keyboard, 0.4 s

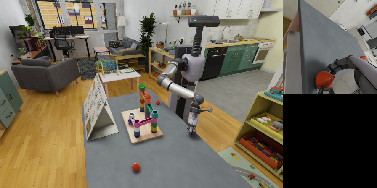R 313 612 611, 0 100 -1, -47 0 -88, 31, tips 13 15 104, 20 60 105, 5 58 105, -8 34 52. Base. Camera 636, 0 49 87, 100 0 0

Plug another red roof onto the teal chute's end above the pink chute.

> a45 r61 w3 x15 ring 0 1 -3
